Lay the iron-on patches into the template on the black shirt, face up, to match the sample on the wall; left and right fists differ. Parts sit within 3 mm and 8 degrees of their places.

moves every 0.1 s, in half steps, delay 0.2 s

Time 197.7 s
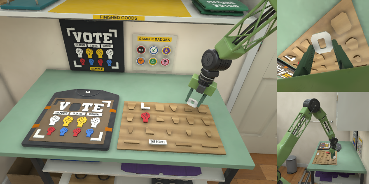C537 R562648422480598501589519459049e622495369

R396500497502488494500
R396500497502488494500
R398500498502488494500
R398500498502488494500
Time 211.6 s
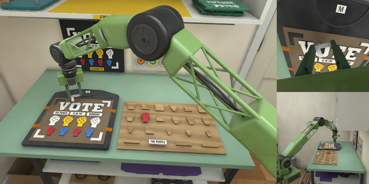C537 R418649435501600499596500528043e509548376

R437524506500534500500
R455526505499530502500
R474518504501524503500
R485510502502514501500
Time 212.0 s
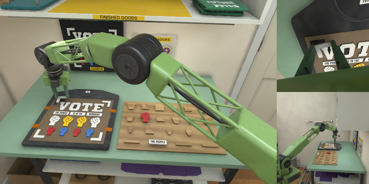C537 R404654436500600499600500502043e499566377

R494504500500506500500
hold
R500500500
hold
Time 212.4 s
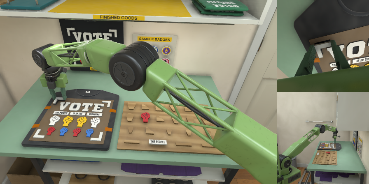C537 R401656436500600500600500495043e498569377

R500502500
R500506500
R500510500
R500512500
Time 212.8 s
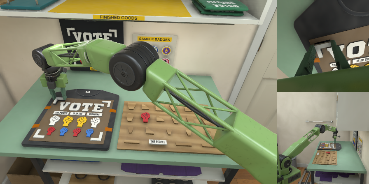C537 R401656436500600500600500495043e498570377

R500510500
R500508500
hold
R500502500
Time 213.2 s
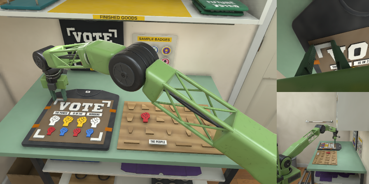C537 R401658436500600500600500495043e498570377

hold
hold
hold
R500500500500500500505
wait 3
